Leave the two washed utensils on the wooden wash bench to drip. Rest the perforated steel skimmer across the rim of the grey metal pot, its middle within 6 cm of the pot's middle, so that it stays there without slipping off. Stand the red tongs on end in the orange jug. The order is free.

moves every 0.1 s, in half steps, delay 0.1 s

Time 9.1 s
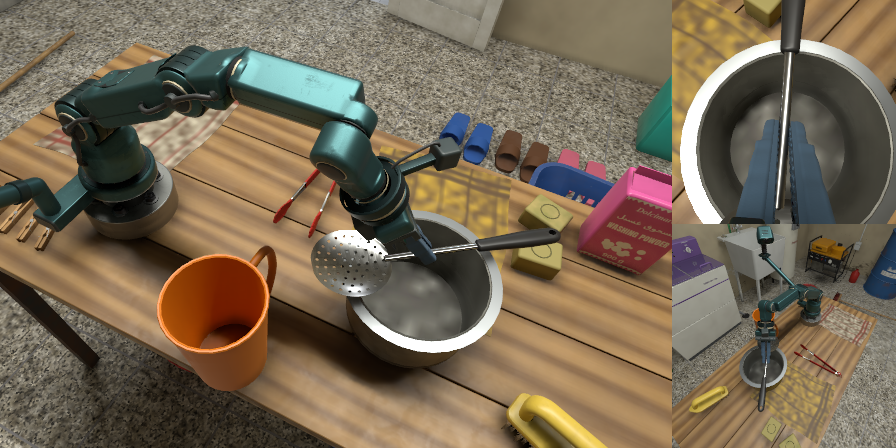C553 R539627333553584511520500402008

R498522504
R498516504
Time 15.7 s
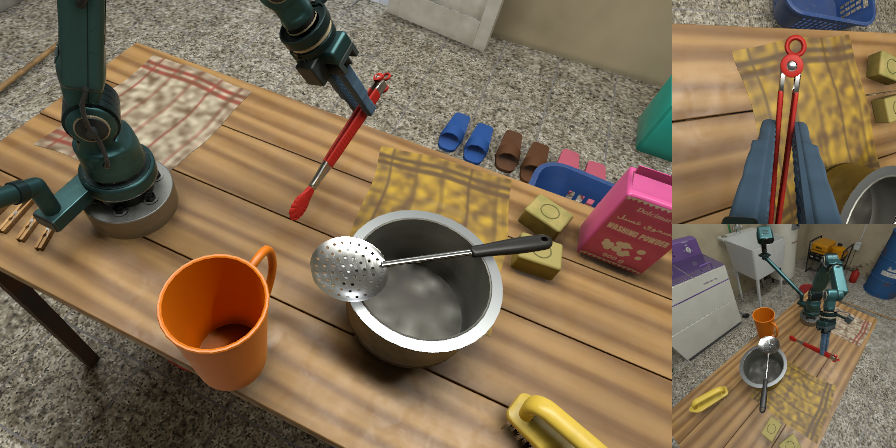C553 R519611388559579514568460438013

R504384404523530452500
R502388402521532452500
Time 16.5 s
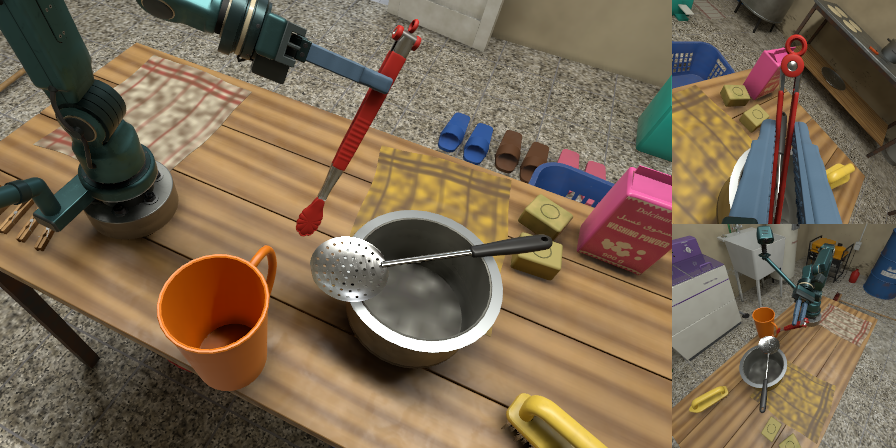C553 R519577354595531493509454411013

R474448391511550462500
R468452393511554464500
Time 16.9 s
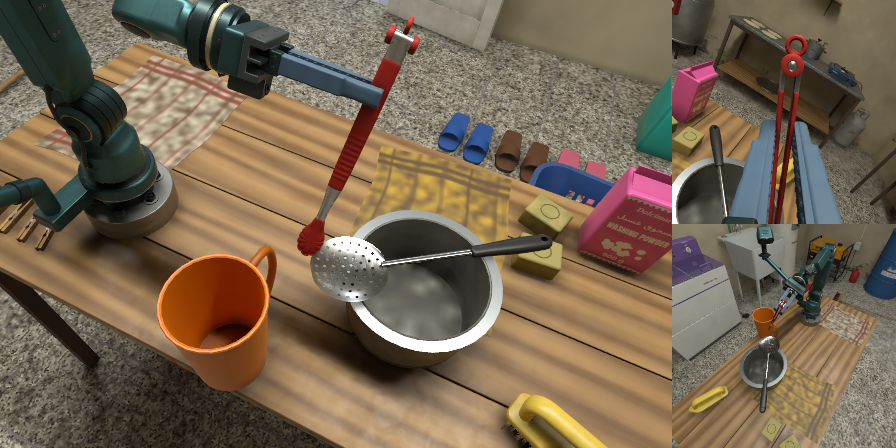C553 R514568336594510466472463411013

R444460403513560474500
R438464407515560476500
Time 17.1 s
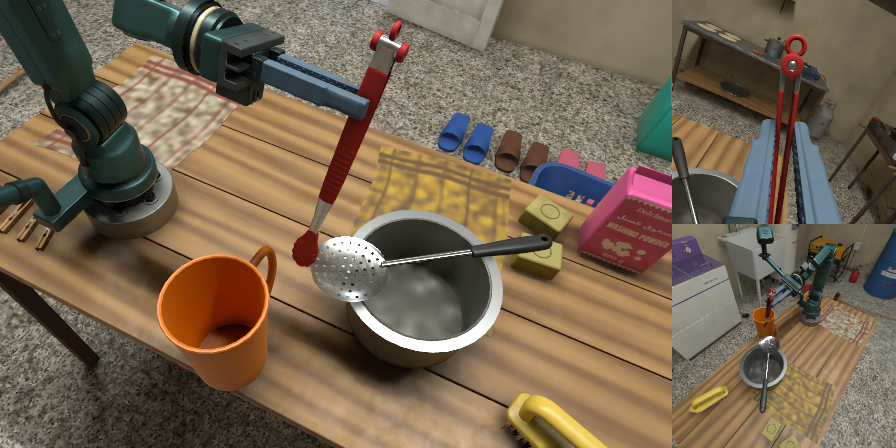C553 R510564327587504451454469417013

R430468411518560478500
R422474414518560482500
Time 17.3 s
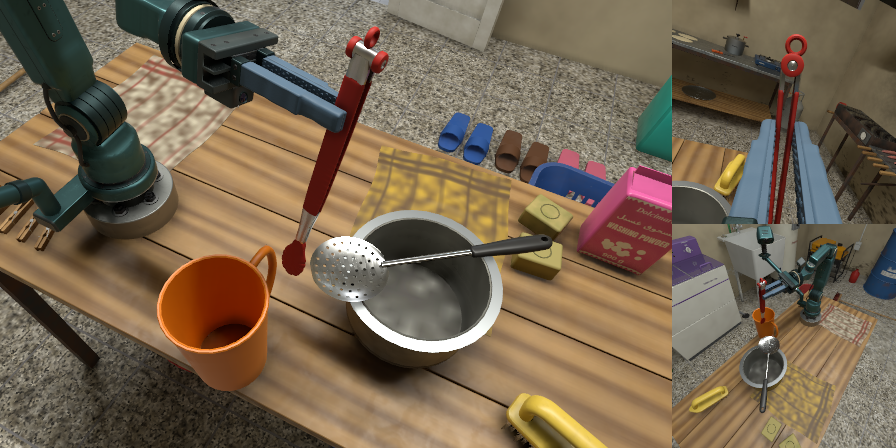C553 R504561319577500436438477425013

R414480420520560484500
R410486428520558486500
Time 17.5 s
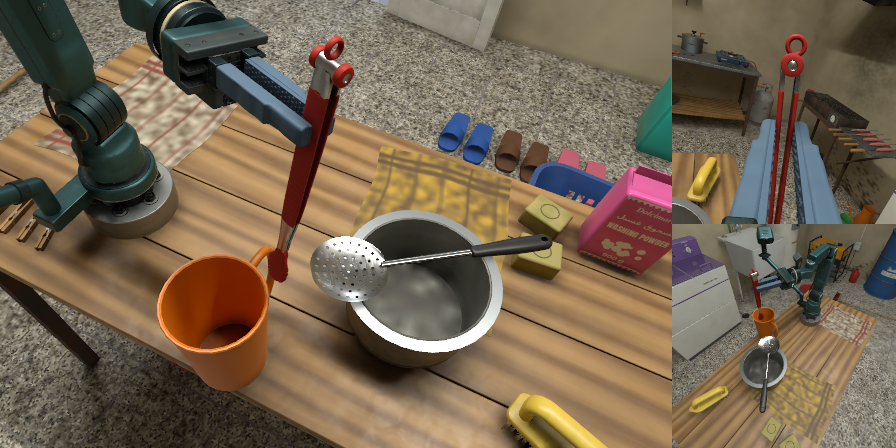C553 R497559311564500423424484436013

R413494438520554488500
R419504448520548490500
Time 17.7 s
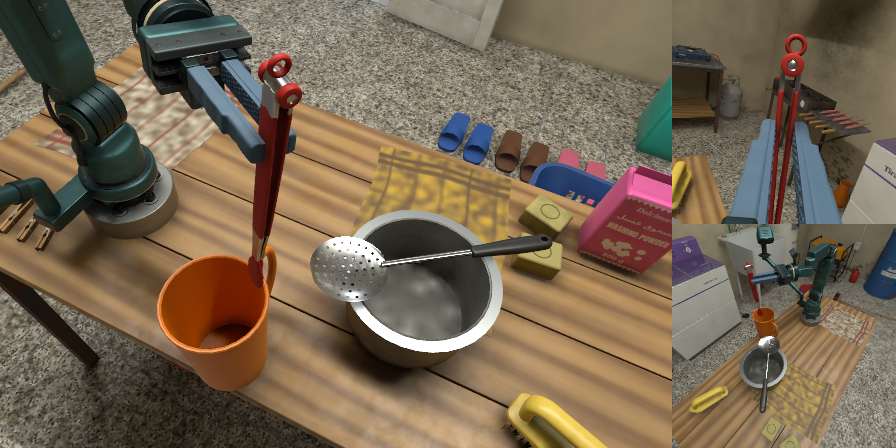C553 R489558305550503414414492450013

R431518459516540494500
R445528469512532494500
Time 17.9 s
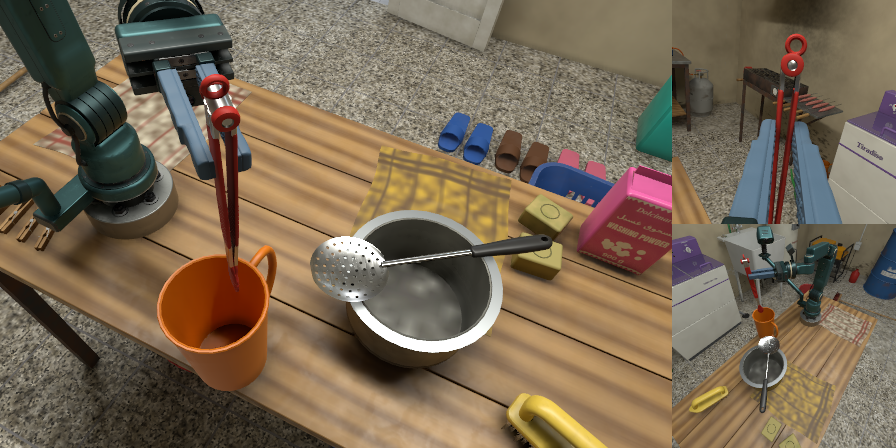C553 R482559301538507408408497462013

R466524483508520496500
R484512492504510498500
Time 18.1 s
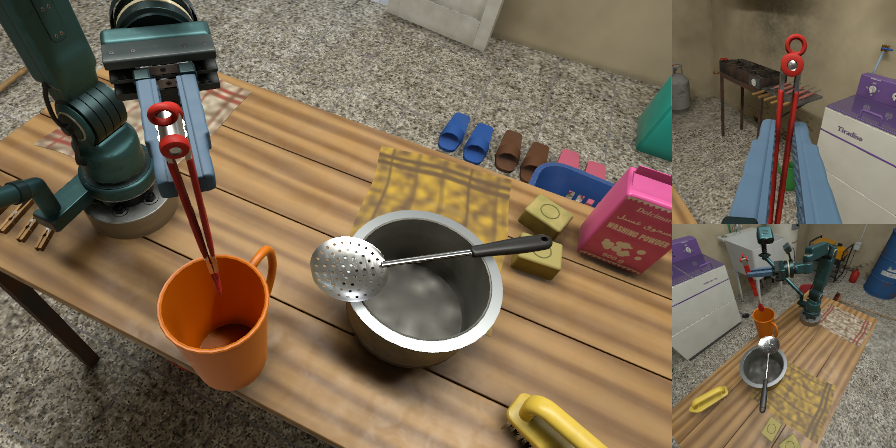C553 R478561299529510405404499471013

hold
hold
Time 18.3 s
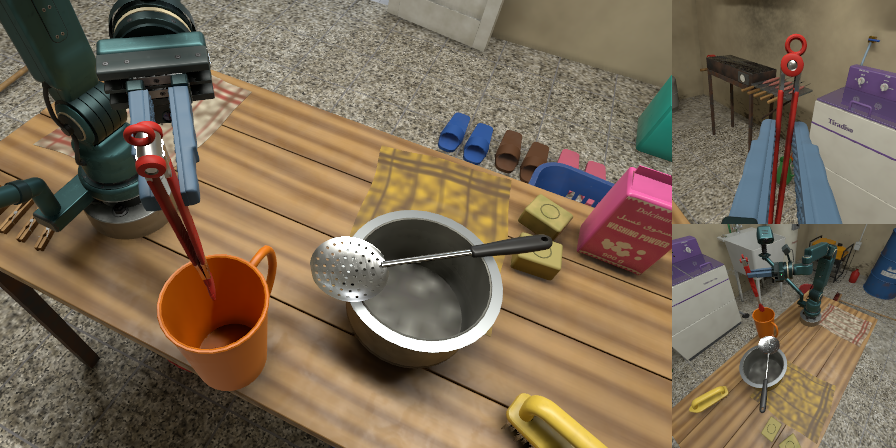C553 R477562298527511404404500473013

hold
R500518498
R500540498
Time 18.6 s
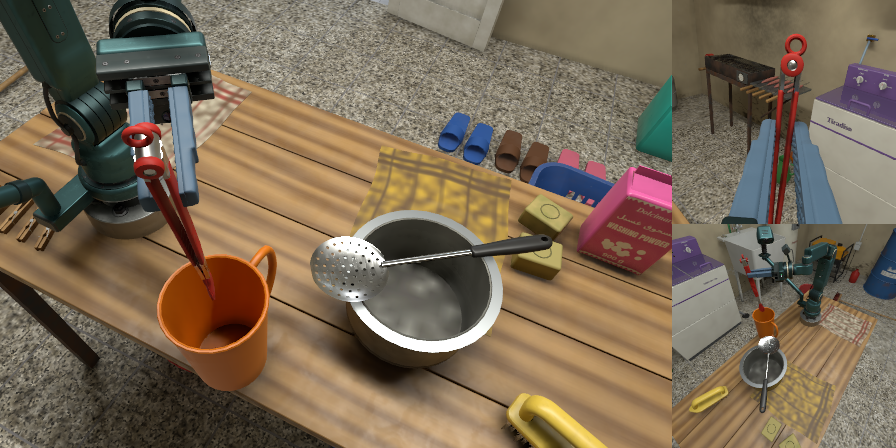C553 R477562298527511404404500473013

R500564500
R502578500
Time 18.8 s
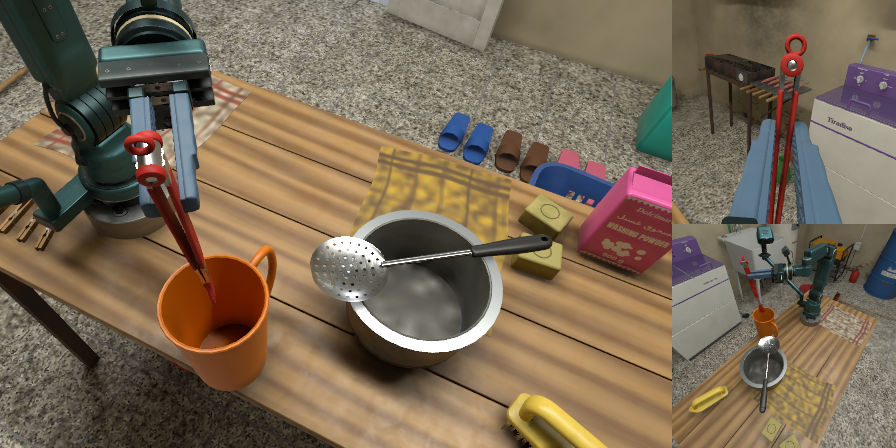C553 R477566298527510404404500473013

R502588500
R500594500
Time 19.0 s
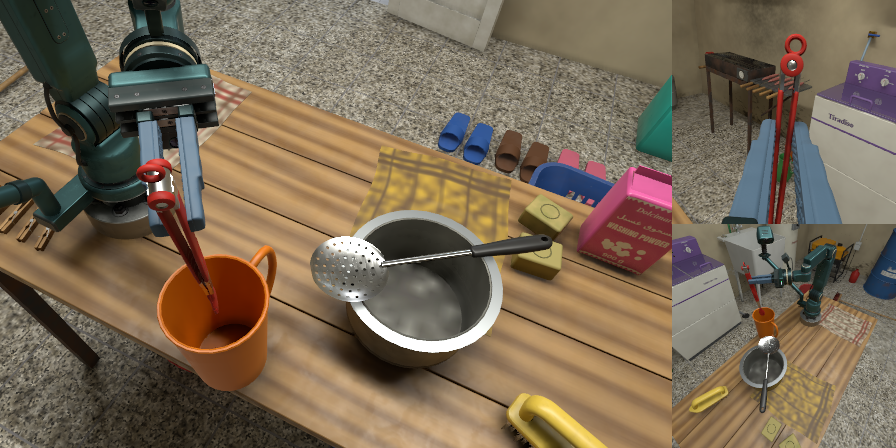C553 R477573298527510404404500473013

R500596502
R500596502
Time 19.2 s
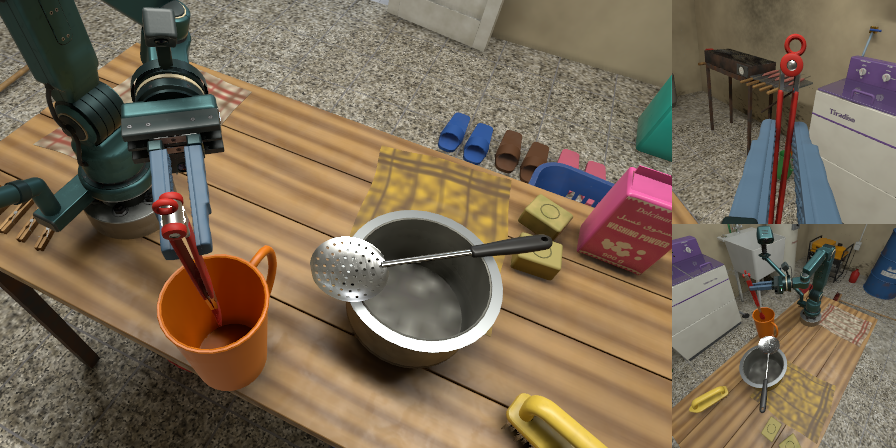C553 R477581298527510404404500473013

R500594500
R500590500
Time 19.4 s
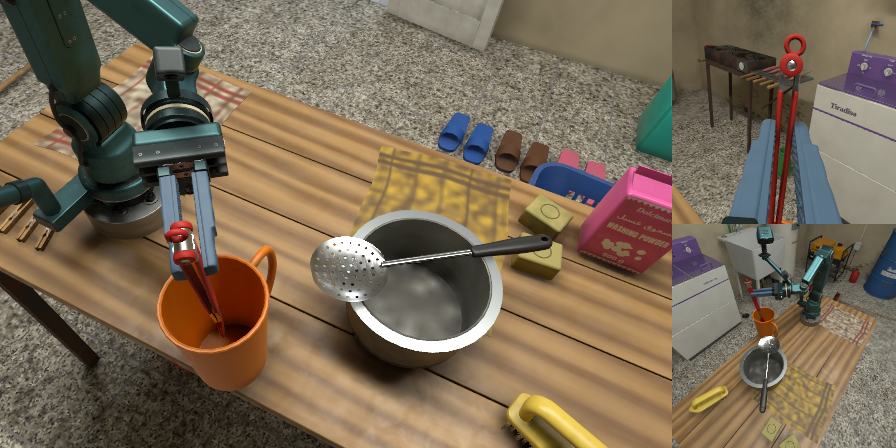C553 R477589298527510404404500473013

R500582500
R500572500
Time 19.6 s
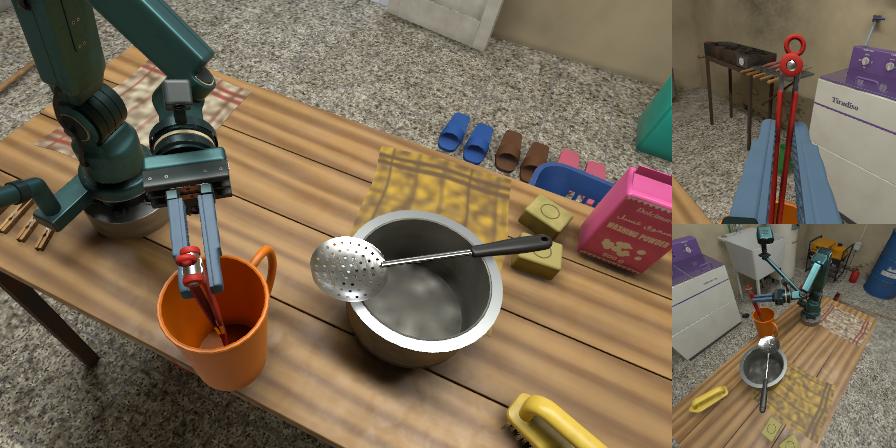C553 R477597298527510404404500473013

R500558500
R500544500
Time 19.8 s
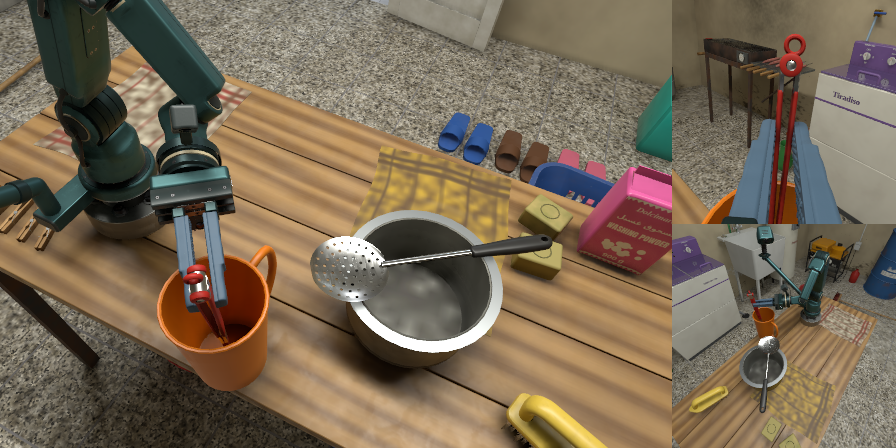C553 R477603298527510404404500473013

R500526500
hold
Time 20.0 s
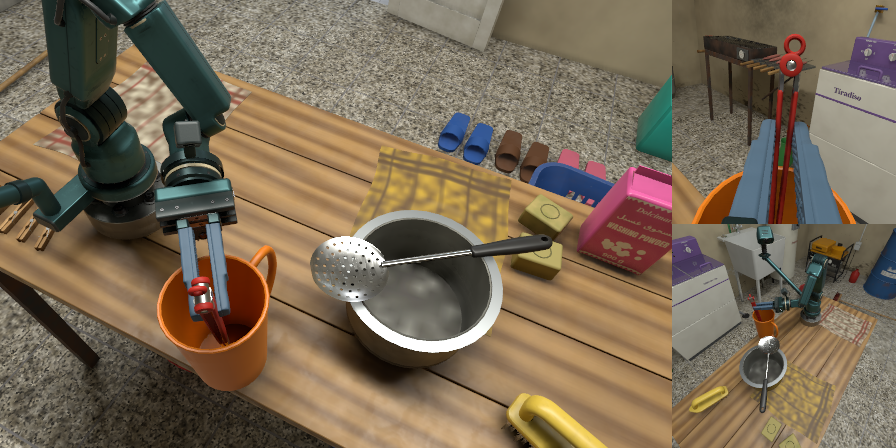C553 R477607298527510404404500473013

hold
hold
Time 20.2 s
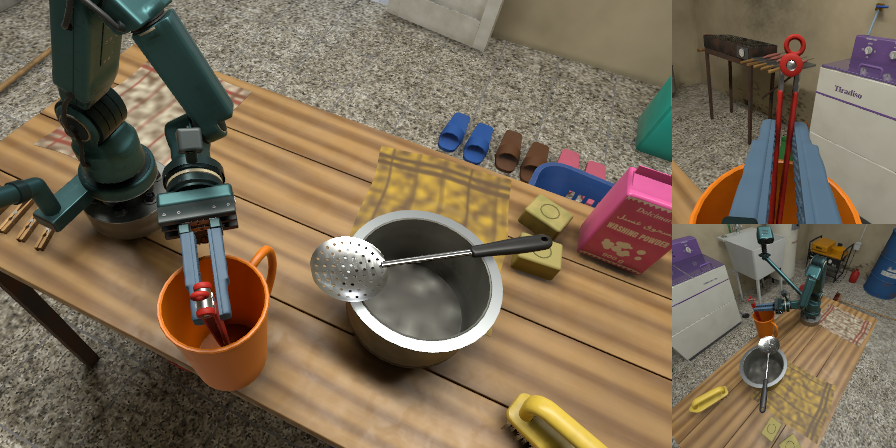C553 R477608298527510404404500473013

R498500500500500500529
hold
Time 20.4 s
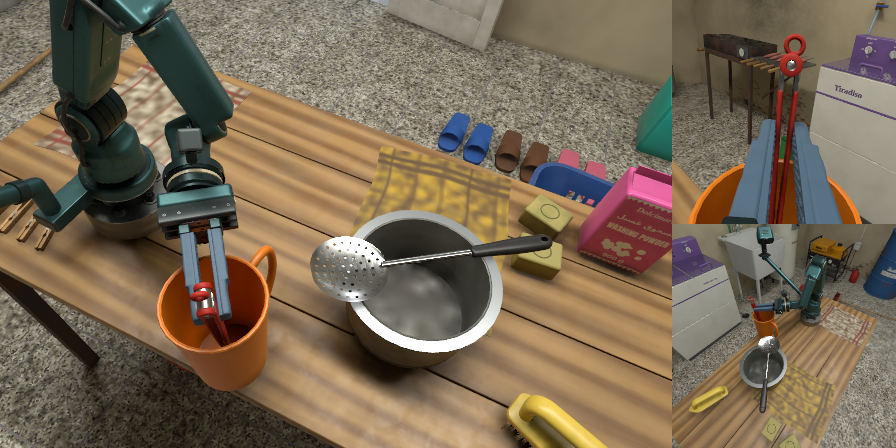C553 R477608298527511404404500473027

hold
hold
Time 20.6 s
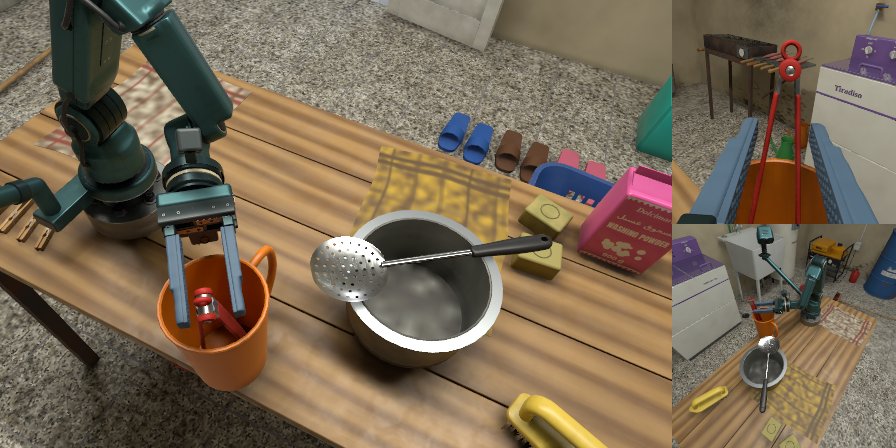C553 R477608298527510404404500473042

R500498504500500500513
R496492516
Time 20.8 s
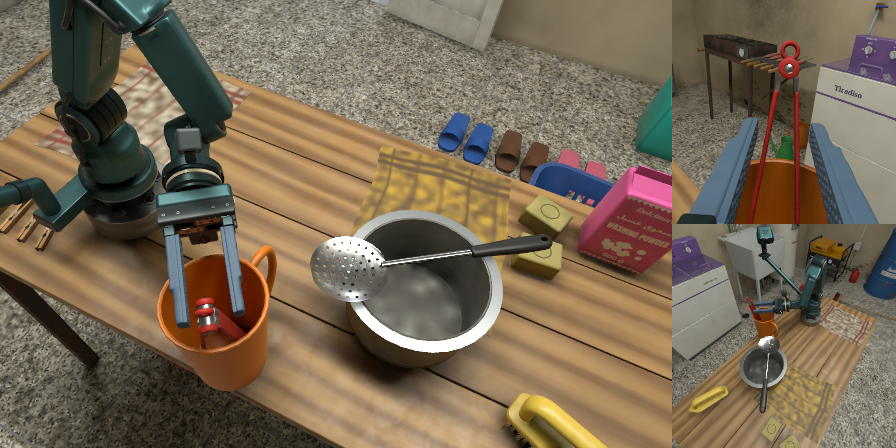C553 R477607298527510404404500473055

R491482534500500500513
R483468558
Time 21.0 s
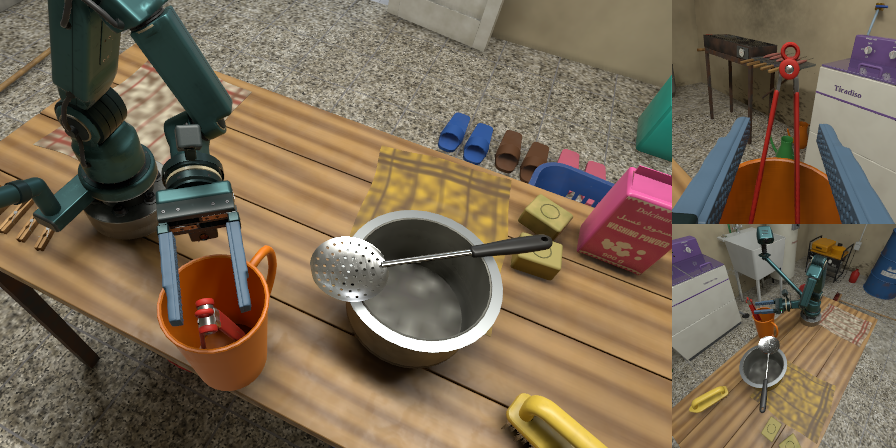C553 R476606300527511404404500473068

R480460574500500500512
R476456583
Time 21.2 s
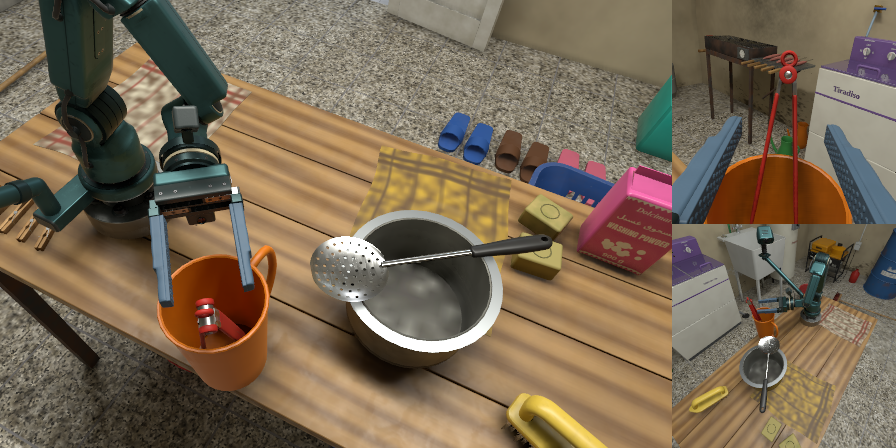C553 R474603306527510404404500473080

R476458581
R479464570
